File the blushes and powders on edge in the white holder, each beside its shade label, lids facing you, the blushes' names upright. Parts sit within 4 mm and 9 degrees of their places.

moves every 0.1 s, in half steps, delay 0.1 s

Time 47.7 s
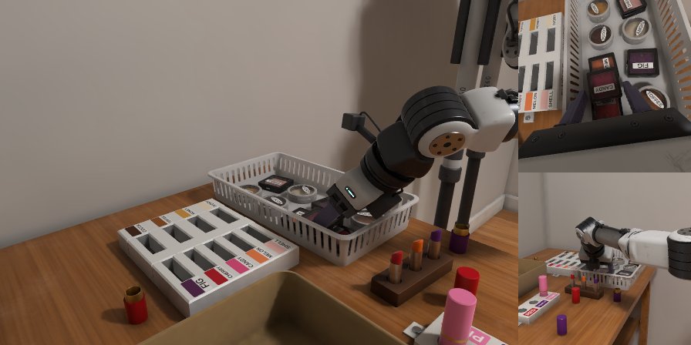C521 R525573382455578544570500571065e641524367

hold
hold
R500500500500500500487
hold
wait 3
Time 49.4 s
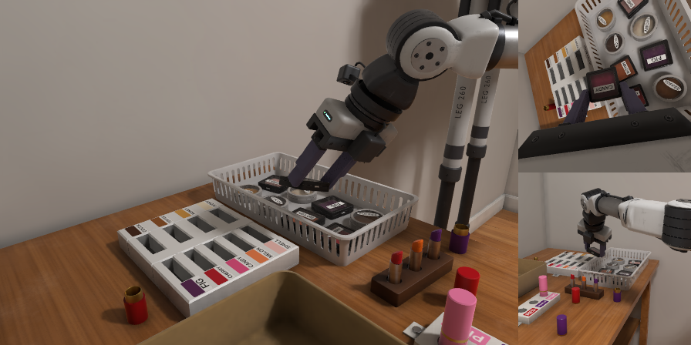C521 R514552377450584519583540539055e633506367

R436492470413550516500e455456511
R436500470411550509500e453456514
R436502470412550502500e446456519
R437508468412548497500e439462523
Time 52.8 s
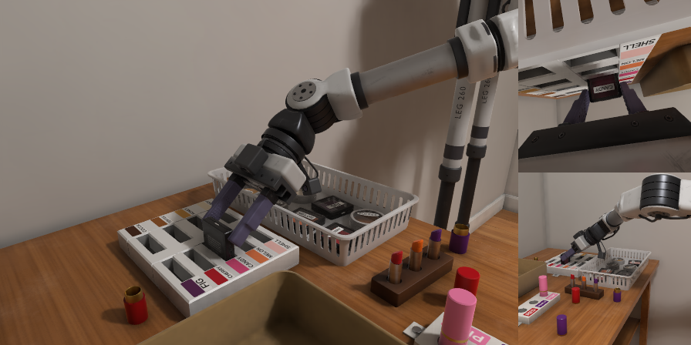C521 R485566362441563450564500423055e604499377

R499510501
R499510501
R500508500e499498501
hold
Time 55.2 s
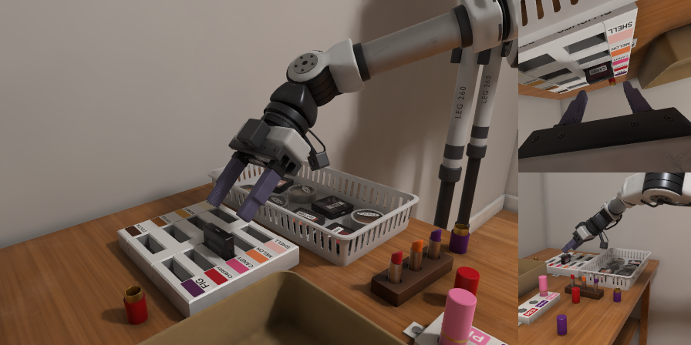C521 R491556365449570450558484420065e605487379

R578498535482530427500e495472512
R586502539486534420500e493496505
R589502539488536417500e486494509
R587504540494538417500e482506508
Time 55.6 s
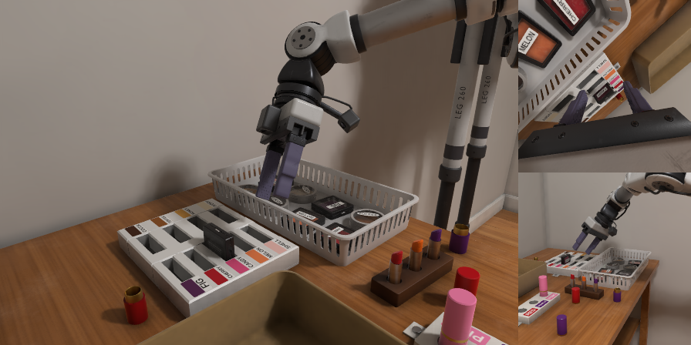C521 R507556373479584450521453414065e604483381

R587500540498540418500e481506510
R589502539504540418500e477500514
R589500539508540419500e473494519
R589500539514538418500e473496519
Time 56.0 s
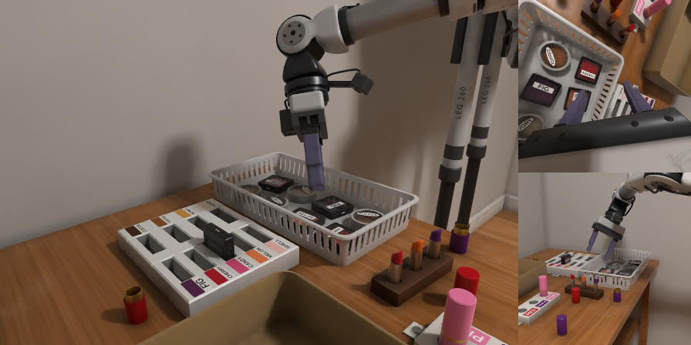C521 R525556381515586452469458415065e600483384

R586504539517538421500e473494521
R576514533519532431500e474502517
R561524528518524444500e475518510
R539528516512514462500
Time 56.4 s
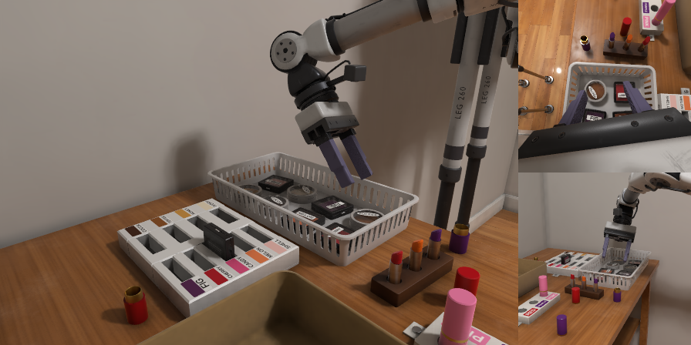C521 R541558388545577455437492423065e595483387

R520524510506508481500
R507514504
R501504501501500499500
R500502500
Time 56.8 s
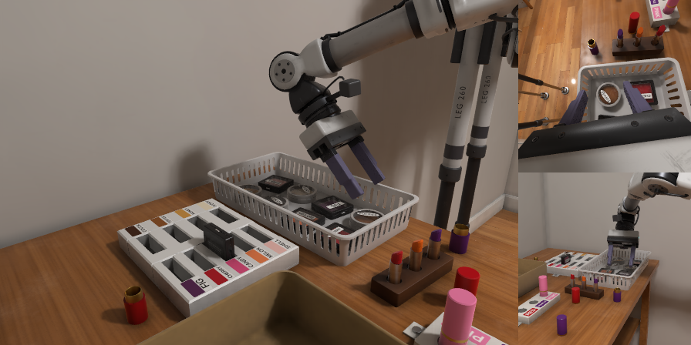C521 R543562389550575456434500425065e594486387

hold
hold
hold
R501506499
R501514499499500499500
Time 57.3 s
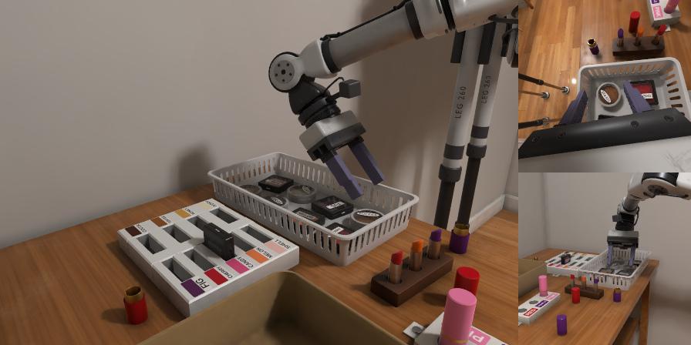C521 R544562389550575456434500425065e594486387

R501528499
R499540499
R500546497e492522500
R500546500
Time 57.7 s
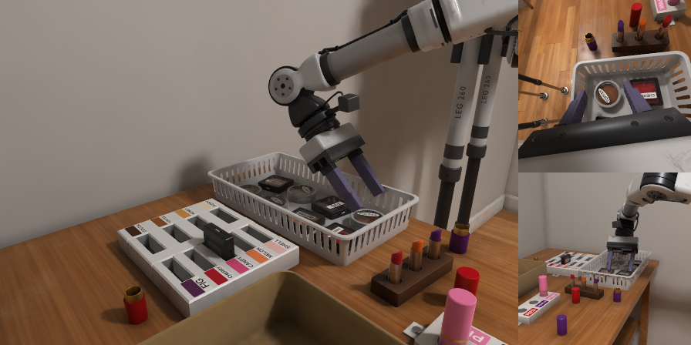C521 R544570389550574456434500425065e592491387

R500536500499500501500
R500528500
R500518500
R500510500
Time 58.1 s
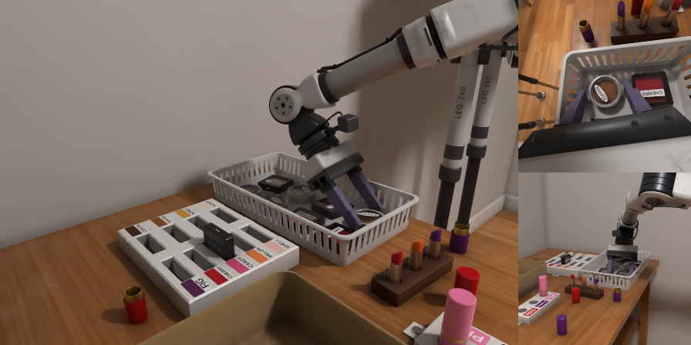C521 R544576389550574455434499425065e591494387

hold
hold
hold
R500500500500500500488
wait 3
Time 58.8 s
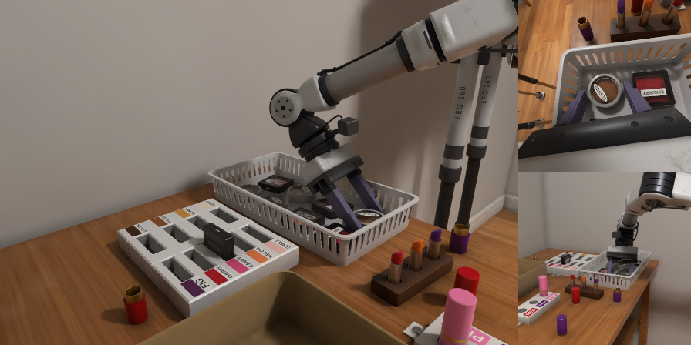C521 R544576389550574455434499425061e591495387

hold
hold
R500496500500500500495
R497486500
R487464499498498509500
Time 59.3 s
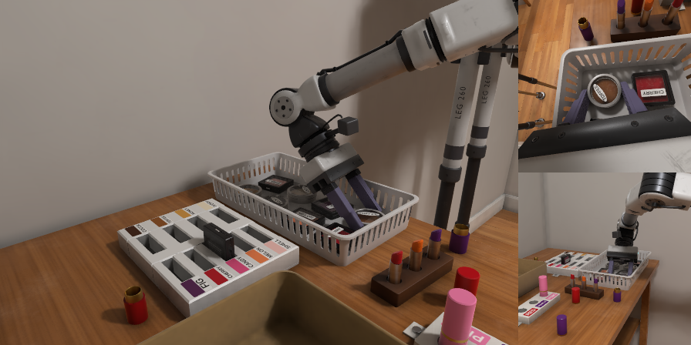C521 R543575389550574455434499425056e591494387

R470436495493492520500e513454504
R447418490486484536500e512444508
R424414486484476550500e512448508
R408434483484470563500e509464505
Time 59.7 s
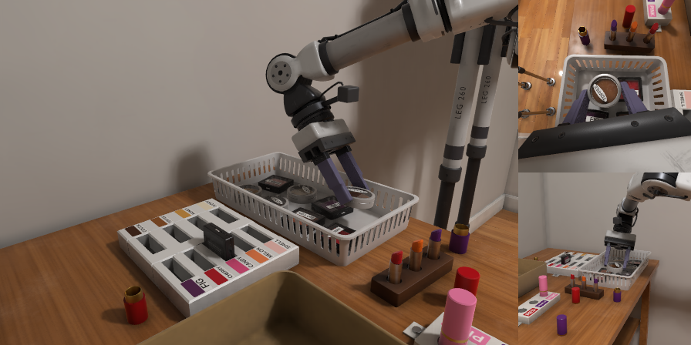C521 R531558386533582453448474418056e594484388

R400462480484466569500e504484504
R396486482488464570500e499500501
R393496482493464571500e496510499
R393500482497464572500e496518496
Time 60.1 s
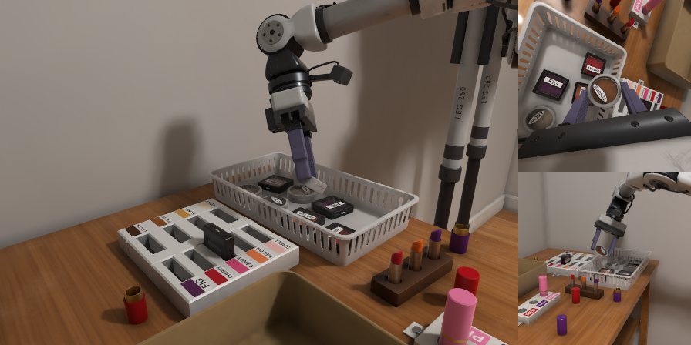C521 R512555383506587451484453413056e593483388

R396504482501464574500e497522495
R394502481504464573500
R394502483507464573500
R394502483513466573500
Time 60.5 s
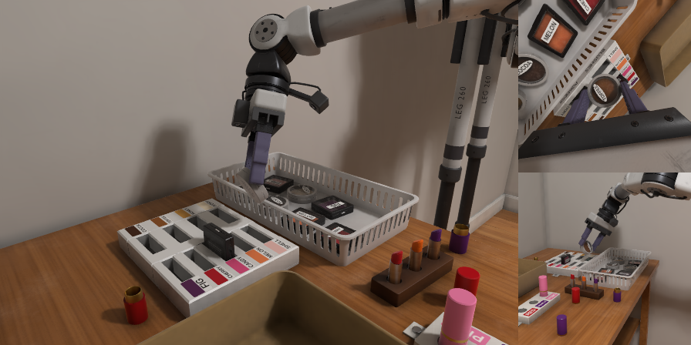C521 R488555379471582451536462415056e592489388

R396506482517468571500e490546496
R406514483518472567500e489550498
R421528486516476557500e486556501
R441534491514484542500e487550502
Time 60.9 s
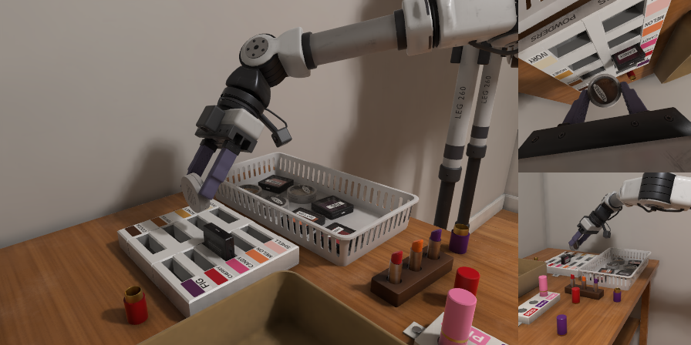C521 R471557375449571452561490421056e589499387

R466532493508492524500
R486520498503498511500
hold
hold
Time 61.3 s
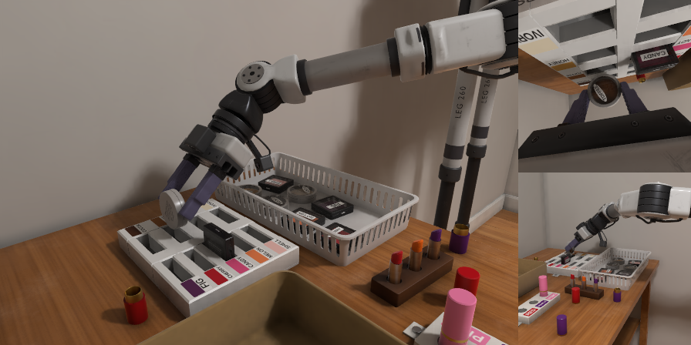C521 R467561374442567453564501423056e588504388

R500502500
hold
R500504500
R501508501
R501510501
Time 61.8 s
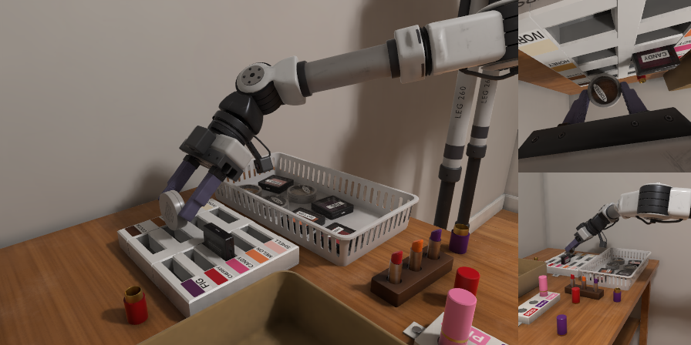C521 R467562375442567453564501423056e588504388

R501512501
R501512499
R501510499
R500510500
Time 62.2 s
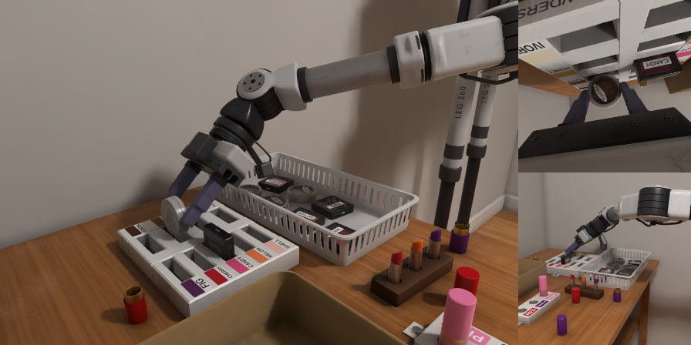C521 R467564374443567453564501423056e588506388

R500510500
R500512500
R500510500
R499510501
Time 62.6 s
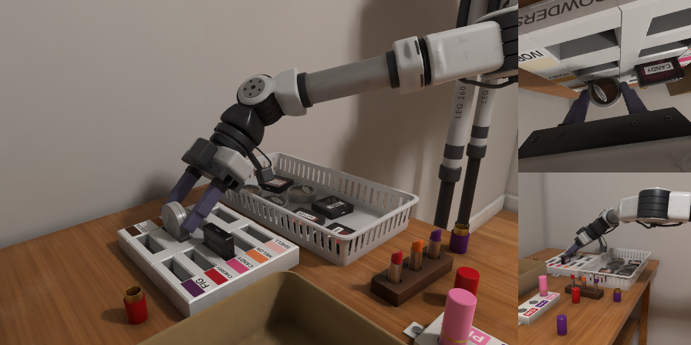C521 R467567374443567453564501423056e588507388

R499510501
R500512500
R500510500
R500508500
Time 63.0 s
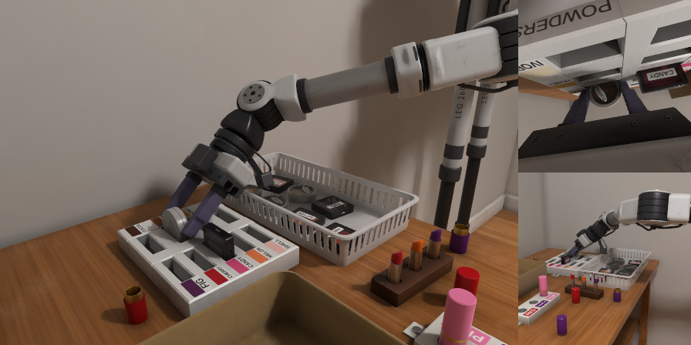C521 R467569374443567453564500423056e587509388

hold
R500504500501500499500
hold
hold
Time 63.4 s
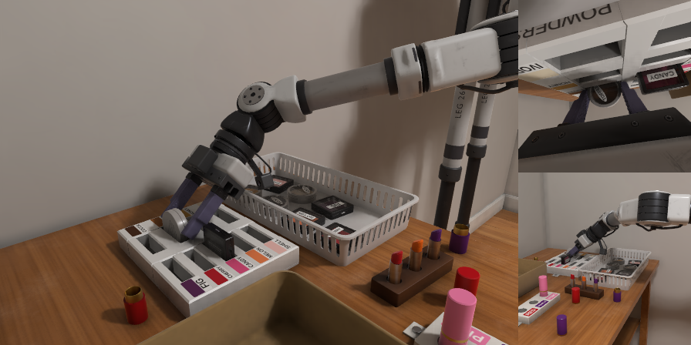C521 R467569374443567452564500423056e587509388

R500504500500498500510
hold
hold
R500504500503500500500
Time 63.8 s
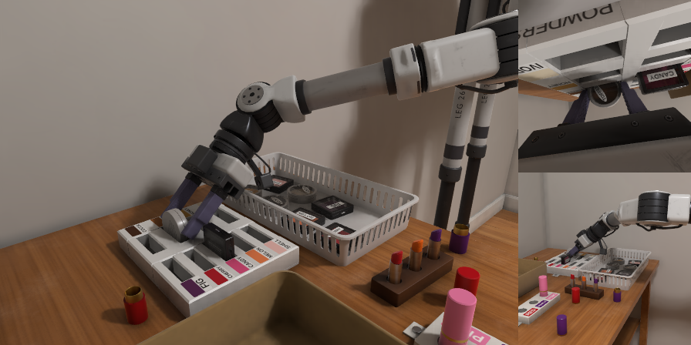C521 R467569374443567452565500424066e587509388

hold
hold
R499498501e499492501
R499488501e500488500
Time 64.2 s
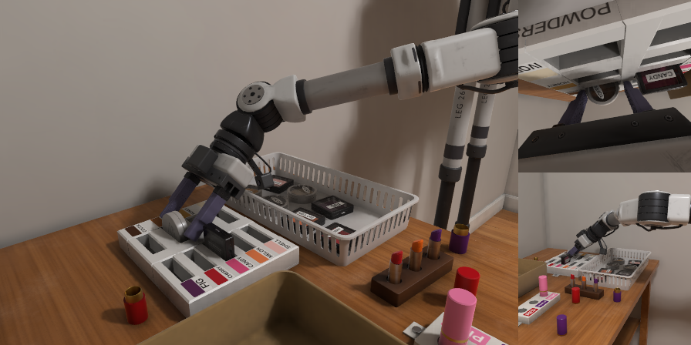C521 R467569374443567452565500424066e587508388

R503470505500504497500e505476497
R512450511501510493500e514462491
R528450522501522484500
R544468534503536476500
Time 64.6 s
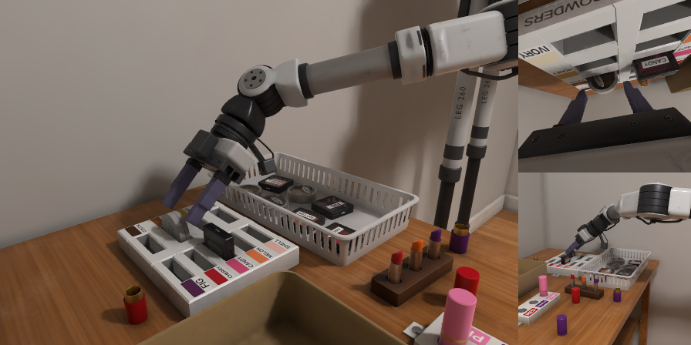C521 R470561377444570457558497419066e590502386

R559488548503550470500
R568498556504560469500e558474466
R574500561506566473500e560480465
R576500562509570475500e559494467
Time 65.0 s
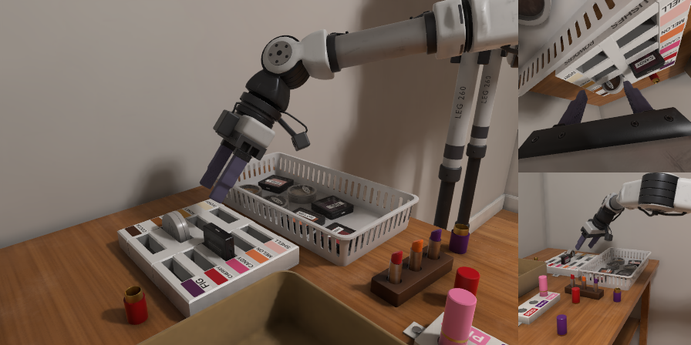C521 R483559388447582480521491403066e601496379

R576500562509572481500e562510467
R574500561509572487500e554524470
R574502561509574492500e555534471
R576502562511574497500e552544474
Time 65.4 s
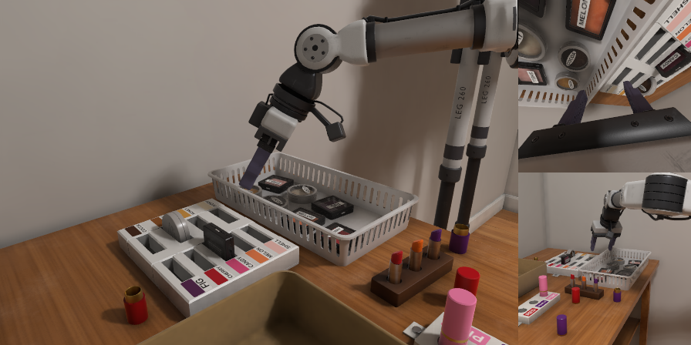C521 R498559400454588511470496405066e613500373

R576502562514572502500e557556476
R574500561516570509500e551568479
R567500554516564512500e545568486
R558504546515554513500e534562492
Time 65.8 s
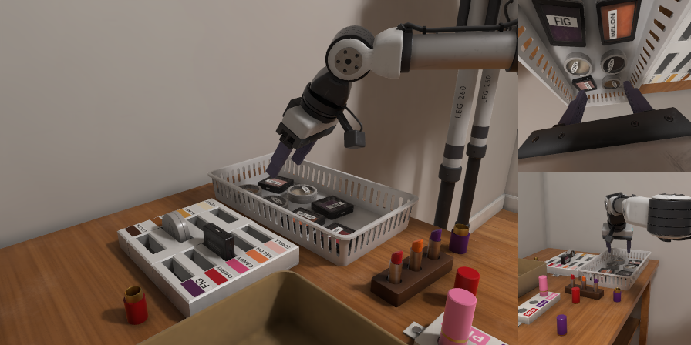C521 R513559413462584540429502430066e623512369

R542508534511538512500e528548496
R524514521506522508500
R510514509503510503500
hold
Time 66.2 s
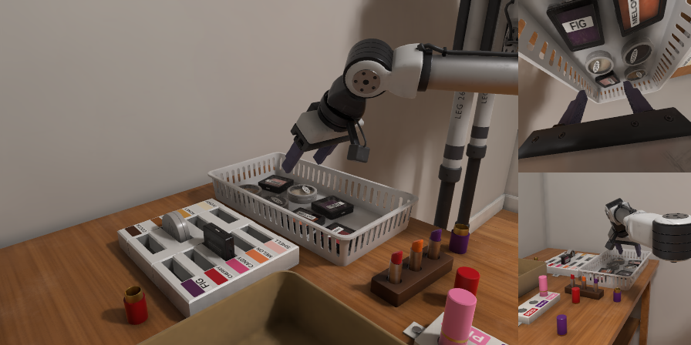C521 R519562418466579551417500445066e627519368

hold
hold
R500508500
R500516500
R500530500
